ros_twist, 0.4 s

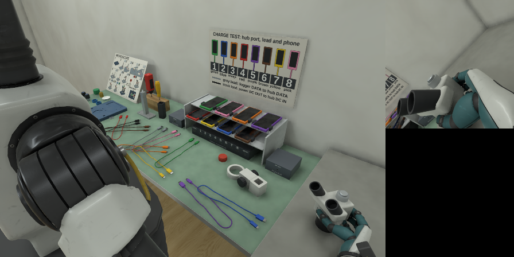R 562 -335 890, 45 89 -11, 89 -45 1, 64, tips 16 10 125, 21 89 126, 4 89 125, -13 88 122, -27 86 110. Base. Camera 4 -440 1442, 51 68 -52, 78 -62 -4

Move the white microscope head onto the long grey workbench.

twist: {linear: {x: 0.003, y: 0.001, z: 0.008}, angular: {x: -0.01, y: -0.03, z: 0.00}}
gripper: {position: 0.049}
thumb: {thumb_x: -0.006, thumb_y: 0.000, thumb_z: 0.000}
index: {index_x: 0.000, index_y: 0.000, index_z: 0.000}
middle: {middle_x: 0.000, middle_y: 0.000, middle_z: 0.000}
ring: {ring_x: 0.000, ring_y: 0.000, ring_z: 0.000}
little: {little_x: 0.000, little_y: 0.000, little_z: 0.000}
cmd_vel: {linear: {x: 0.000, y: 0.000}, angular: {z: 0.000}}
